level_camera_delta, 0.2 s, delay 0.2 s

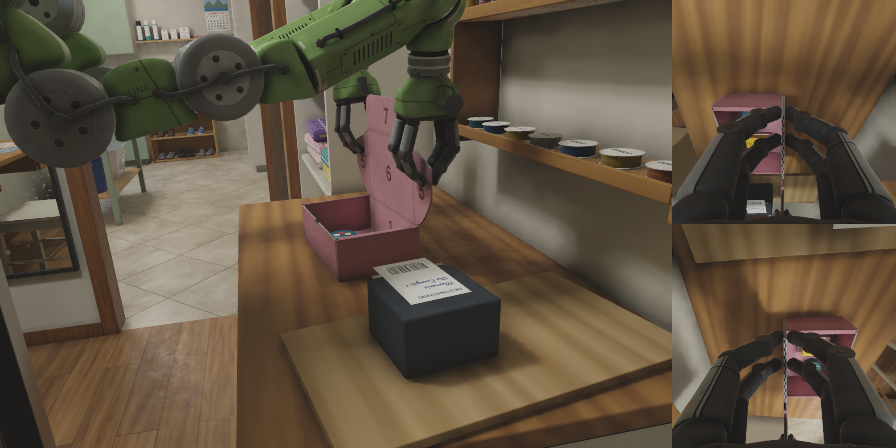R 126 181 757, -2 99 14, -95 2 -30, 2, tips 18 -7 147, 18 11 146, -18 11 146, -18 -11 146. L 43 180 1020, 6 99 -13, 95 -2 30, 0, tips 19 7 148, 18 -9 148, -18 -9 147, -18 8 147. Base. Camera 1193, -2 32 95, 100 6 0

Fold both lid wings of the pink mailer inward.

R486500498502538498499t500499499i500498500m500499500r500505500 L488501493499461498499t500482489i500525486m500523486r500477487 B500500500
